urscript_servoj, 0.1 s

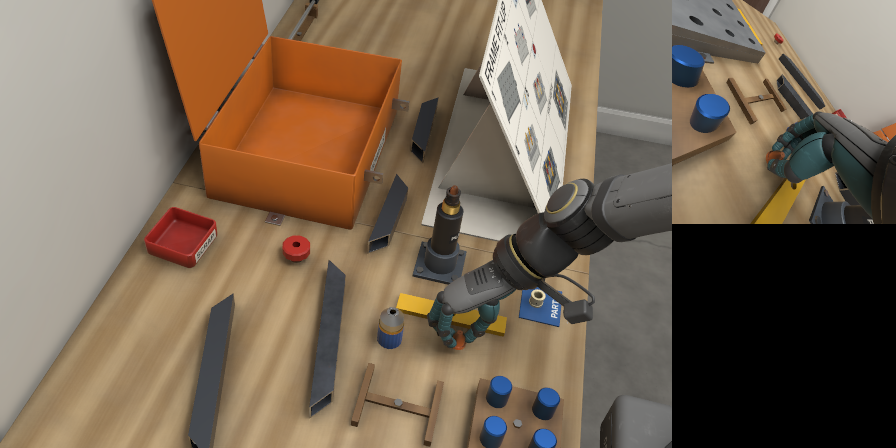R joints 4 0 -32 139 62 34 -106, 368 -108 889, 0 0 -100, 95 32 0, 9, tips 13 27 104, 20 49 105, 5 48 105. Torso joints 507. Base. Camera 388 436 1608, 17 -68 -71, -96 -27 3
servoj([0.0719, -0.0014, -0.5617, 2.4299, 1.0816, 0.5964, -1.8508])
rq_move(227)
set_thumb([0.013, 0.027, 0.104])
set_index([0.020, 0.049, 0.105])
set_middle([0.005, 0.048, 0.105])
set_torso([0.507])
set_base([0.000, 0.000, 0.0000])

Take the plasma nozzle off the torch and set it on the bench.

servoj([0.0767, 0.0462, -0.5626, 2.4333, 1.1652, 0.6003, -1.9436])
rq_move(255)
set_thumb([0.014, 0.036, 0.101])
set_index([0.019, 0.045, 0.104])
set_middle([0.005, 0.045, 0.103])
